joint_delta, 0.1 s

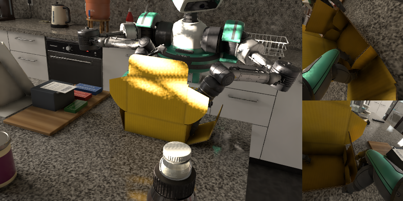R joints 91 46 -83 128 42 -89 113, 491 -71 72, 21 29 -93, 89 -46 6, 60, tips 14 -5 124, 15 95 126, 6 43 74, -10 41 66, -28 82 109. L joints 78 47 -66 93 91 -72 -53, 548 145 23, 23 14 -96, -1 99 14, 30, tips 16 -36 124, 21 -49 119, 4 -114 123, -10 -42 66, -21 -39 60. Torso joints 227. Base. Camera 1342 289 474, -86 -31 -40, -36 93 5

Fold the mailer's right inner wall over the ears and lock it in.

R498500504485505515489496t501504500i500500500m500500500r500500500l500500500 L500486485481489490499485t502488496i499503499m504497500r500501501l500500500 B500500500
